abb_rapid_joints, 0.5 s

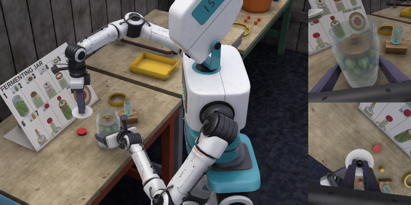R joints 107 23 -103 74 106 -88 49, 546 -133 1000, 1 0 -100, 0 -100 0, 18. L joints 34 19 -67 105 27 -38 14, 448 -152 856, 43 -78 -46, -88 -48 0, 97. Torso joints 354. Base. Camera 277 1399 2129, -1 -81 -59, -100 3 -1
T_ROB_R: MoveAbsJ [107.2,23.4,-103.1,74.2,106.3,-88.2,48.8], vmax, fine, tool0;
T_ROB_R: g_MoveTo 18.5;
T_ROB_L: MoveAbsJ [34.1,19.1,-66.9,105.3,26.8,-38.3,14.0], vmax, fine, tool0;
T_ROB_L: g_MoveTo 97.4;
Set_torso [354.1];
Set_base [0.0,0.0,0.0];

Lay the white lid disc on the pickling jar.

T_ROB_R: MoveAbsJ [112.5,34.9,-101.8,98.1,108.2,-88.8,61.1], vmax, fine, tool0;
T_ROB_R: g_MoveTo 14.6;
T_ROB_L: MoveAbsJ [34.2,19.0,-67.0,105.2,26.7,-38.4,14.0], vmax, fine, tool0;
T_ROB_L: g_MoveTo 88.0;
Set_base [-0.1,0.0,0.0];
